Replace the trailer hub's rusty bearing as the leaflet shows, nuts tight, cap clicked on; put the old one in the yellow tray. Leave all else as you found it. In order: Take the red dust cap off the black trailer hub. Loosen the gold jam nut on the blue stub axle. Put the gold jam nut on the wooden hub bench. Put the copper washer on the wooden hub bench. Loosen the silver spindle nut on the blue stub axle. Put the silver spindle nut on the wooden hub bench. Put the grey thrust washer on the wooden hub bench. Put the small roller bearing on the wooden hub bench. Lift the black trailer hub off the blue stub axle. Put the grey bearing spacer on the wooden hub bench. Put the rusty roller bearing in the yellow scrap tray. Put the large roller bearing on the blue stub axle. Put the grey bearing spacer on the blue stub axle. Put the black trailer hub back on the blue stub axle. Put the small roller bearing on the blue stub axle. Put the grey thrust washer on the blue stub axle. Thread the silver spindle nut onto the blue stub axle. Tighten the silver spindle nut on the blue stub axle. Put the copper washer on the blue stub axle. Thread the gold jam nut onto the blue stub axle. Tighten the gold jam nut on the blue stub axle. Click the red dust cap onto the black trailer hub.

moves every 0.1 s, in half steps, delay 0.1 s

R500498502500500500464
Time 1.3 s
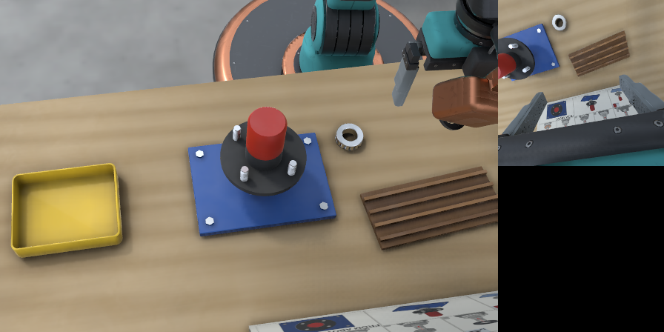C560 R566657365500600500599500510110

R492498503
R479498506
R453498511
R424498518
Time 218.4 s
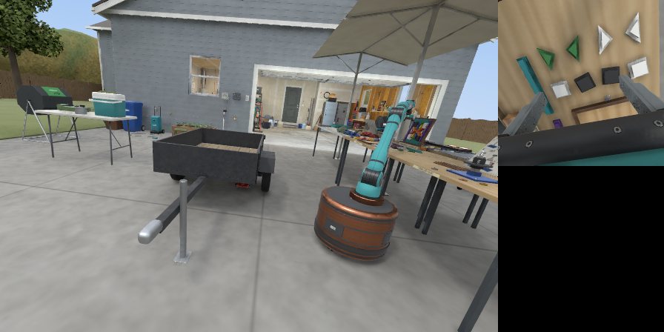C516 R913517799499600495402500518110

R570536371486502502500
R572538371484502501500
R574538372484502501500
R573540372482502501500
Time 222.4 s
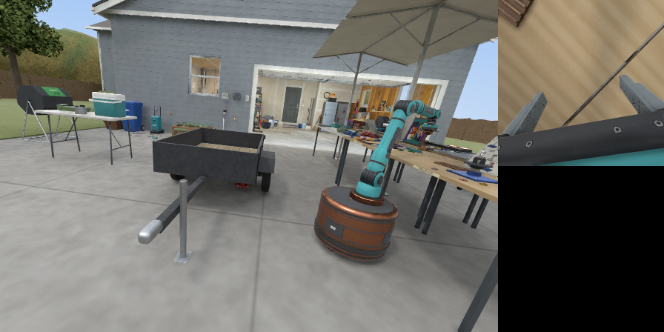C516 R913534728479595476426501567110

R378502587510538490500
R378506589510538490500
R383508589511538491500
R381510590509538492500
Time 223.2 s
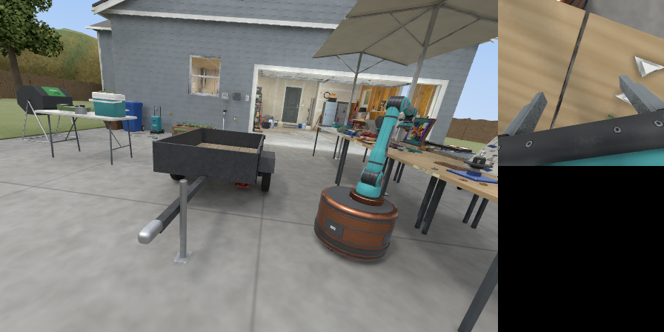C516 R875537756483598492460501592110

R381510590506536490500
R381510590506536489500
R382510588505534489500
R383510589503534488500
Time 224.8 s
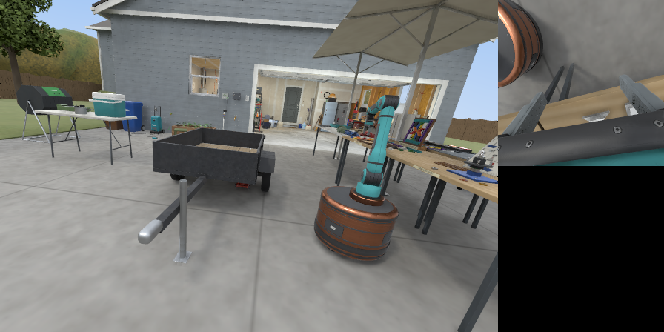C516 R817543801500600500517500599110

hold
hold
B500499500
B499494500
B499487500
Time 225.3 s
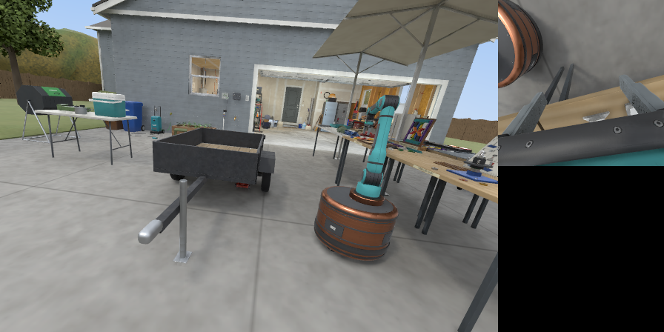C516 R817543801500600500517500599110

B498480500
B498473500
B497466500
B496460500
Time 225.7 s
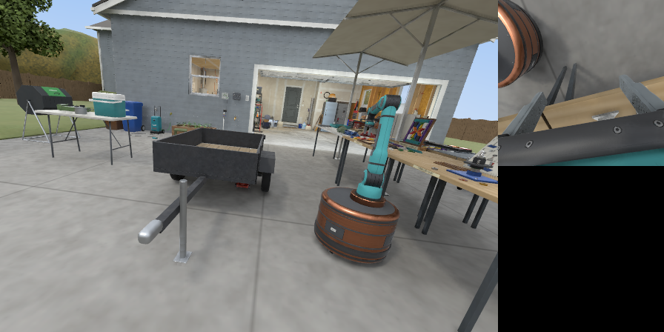C516 R814543792500600500517500599110

B496454500
B495449500
B495443500
B494439500
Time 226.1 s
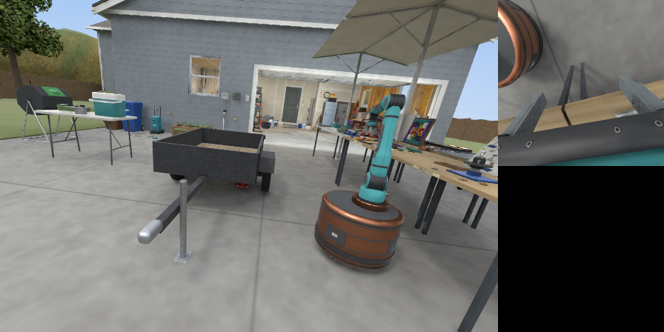C516 R809543773500600500517500599110

B494434500
B494431500
B494428500
B493426500
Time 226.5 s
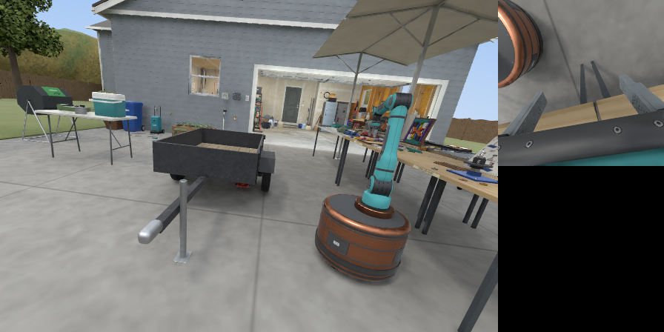C516 R802543747500600500517500599110

B493424500
B493423500
B493423500
B493423500
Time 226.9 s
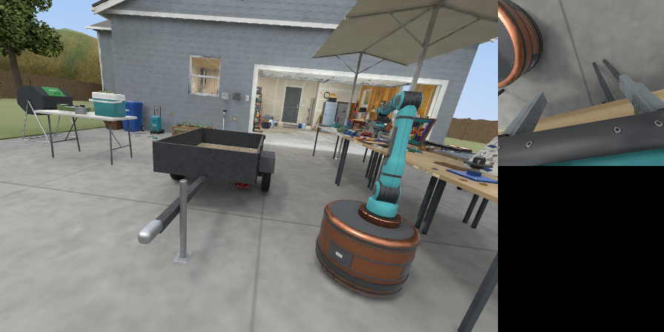C516 R794543717500600500517500599110

B493424500
B493426500
B493428500
B494431500
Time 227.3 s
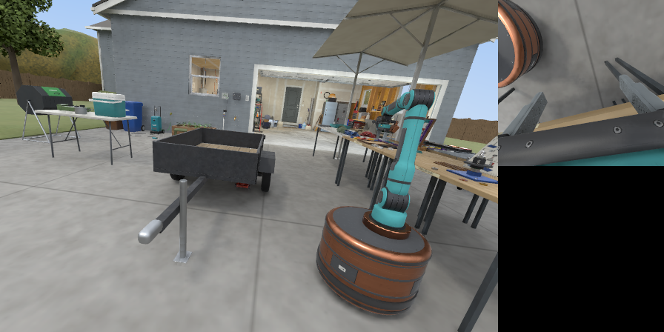C516 R786543687500600501517500599110

B494434500
B495439500
B495443500
B496448500
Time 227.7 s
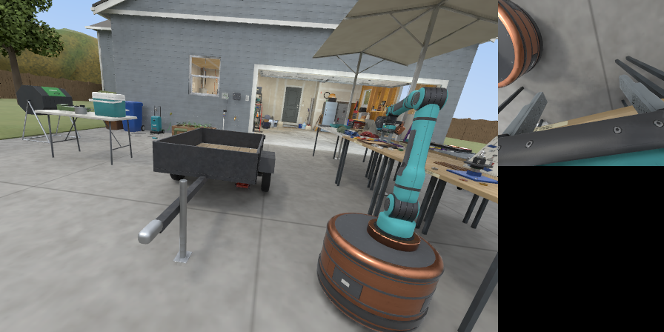C516 R779543661500600501517499599110

B496454500
B496460500
B497466500
B497472500
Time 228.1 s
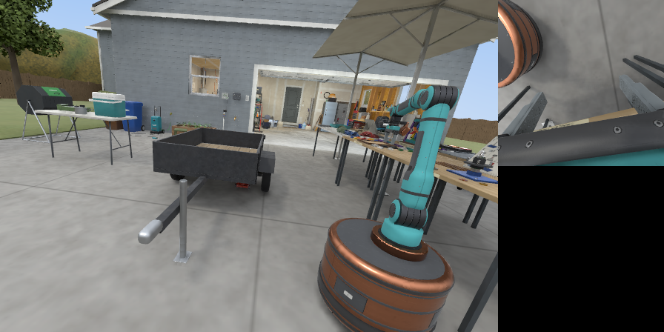C516 R774543643500600500517500599110

B498480500
B499487500
B500494500
hold
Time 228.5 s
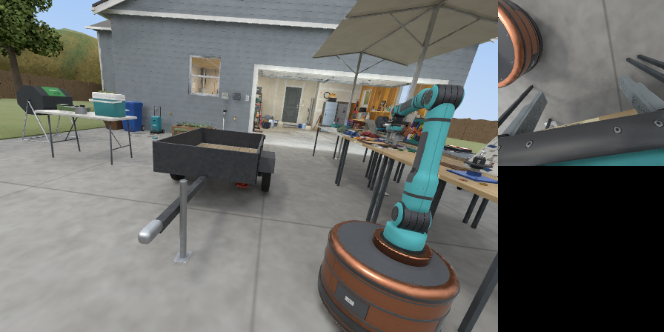C516 R772543636500600500517500599110

hold
hold
hold
R505496483500504500500
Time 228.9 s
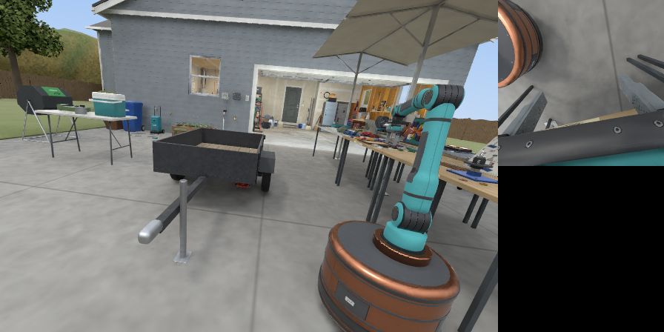C516 R772543636500600500517500599110

R512492463500508502500
R526488430500512502500
R538482401501514504500
R550480377501514504500
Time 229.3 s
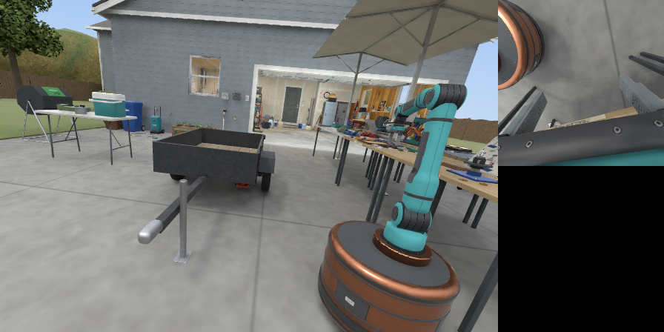C516 R775543630499600501521500598110

R554478367501516504500
R555478363501516504500
R556478361501518504500
R557478360502518506500
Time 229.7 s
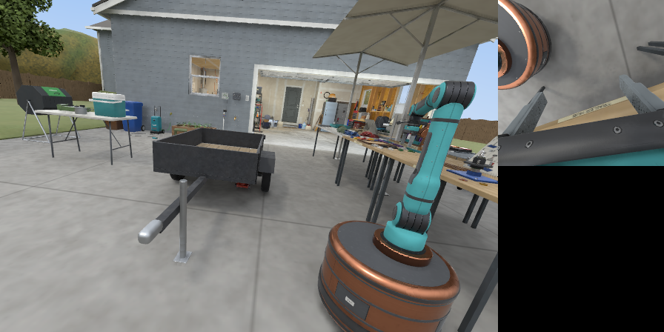C516 R783539609496600502530499596110

R556478360500520506500
R555478362500520506500
R555478363502522506500
R557478361502522506500
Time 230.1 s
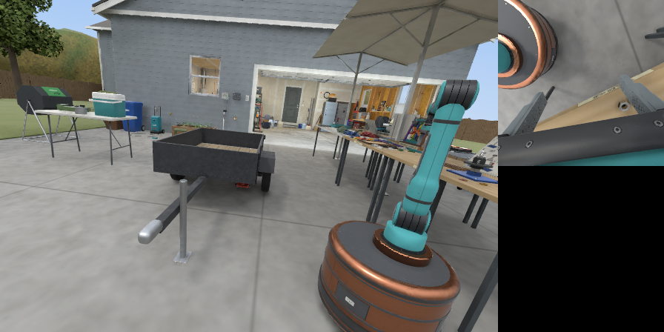C516 R793536587492600504540500592110

R556478361502524505500
R557478361503524505500
R557478361503524505500
R556478361503524505500
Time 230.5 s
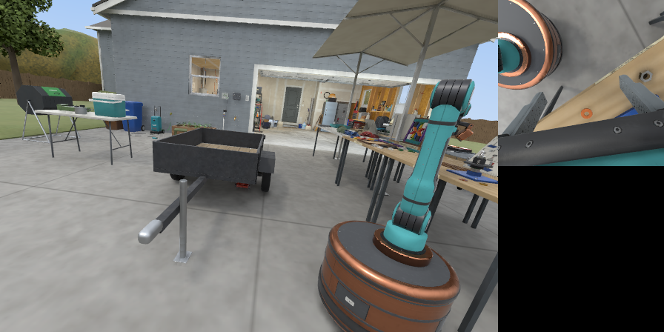C516 R802533565489599507551499586110

R558478363501526506500
R557478363502526506500
R558478362504526505500
R558478363504526505500
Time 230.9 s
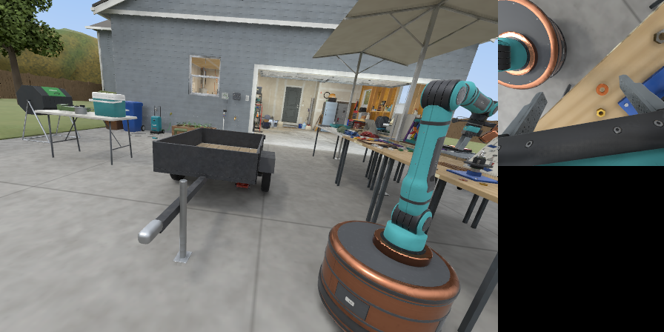C516 R811530544487598511563500578110

R557478363504526505500
R561482364503526506500
R566484367503528506500
R575488370504528504500
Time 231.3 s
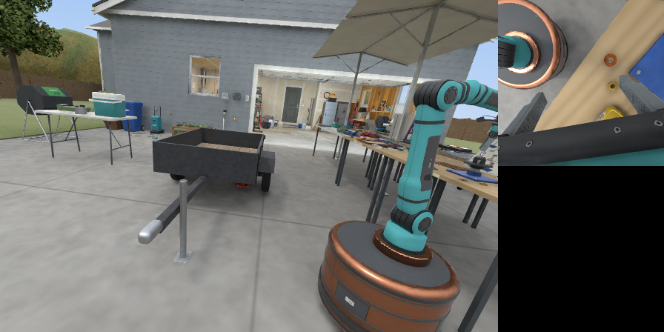C516 R821527522486598516574499568110

R582492375504528504500
R589498379506526505500
R593502383506526505500
R597506385507526505500
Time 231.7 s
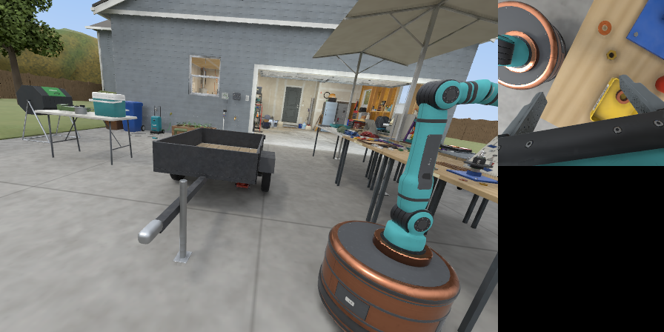C516 R834526503486596522583499556110

R600506386505528503500
R601506385505528503500
R602506387505528503500
R602506388507526504500
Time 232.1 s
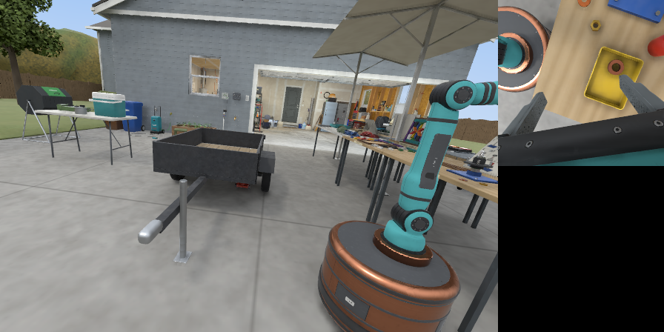C516 R849527485487595528591500542110

R602508388507526503500
R601508388507524503500
R600508388506524502500
R600506387506524502500
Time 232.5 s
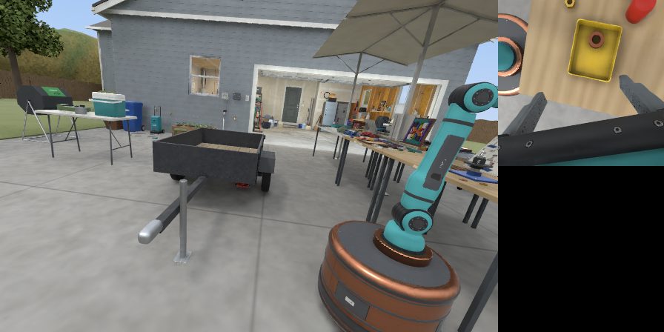C516 R866528467490594534596500529110

R601506390506524500500
R600506389506524500500
R600506389506524499500
R599506390506522501500
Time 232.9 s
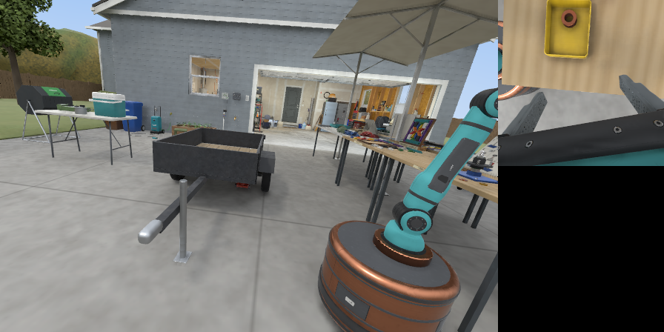C516 R882530449494592538599500516110

R599508390506522501500
R600508389506520501500
R600508390506520499500
R601506390506518498500
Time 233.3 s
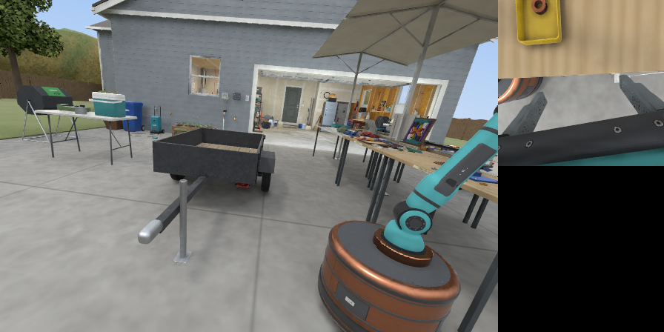C516 R898531431498591542600500504110

R600506391506518498500
R593506399506516500500
R583504409504516500500
R563502429504514500500
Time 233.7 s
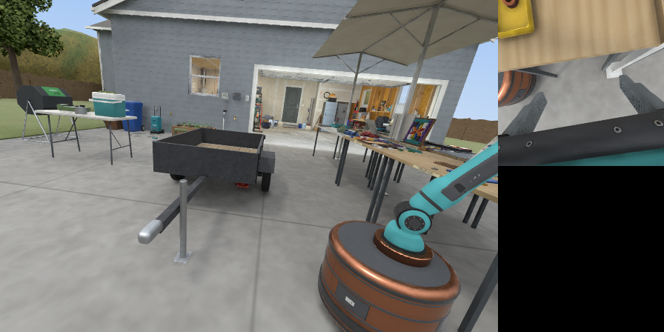C516 R914532413502589545600500495110

R545500453504514498500
R524498476
hold
R502498498
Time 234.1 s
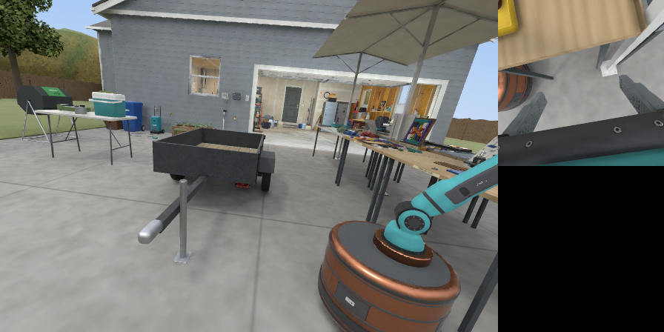C516 R922533405506588547599500488110

hold
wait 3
R499496506
hold
hold
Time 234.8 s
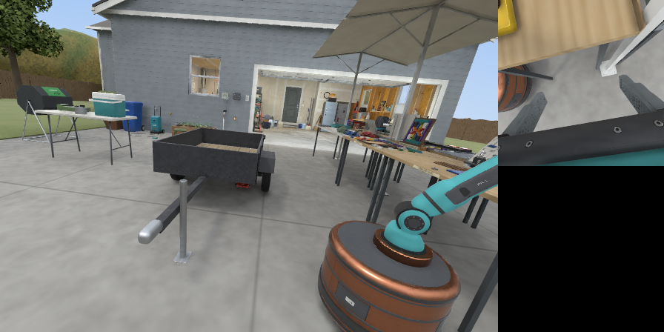C516 R922533405506588547599500488110

hold
hold
E493492
E472469
E441436
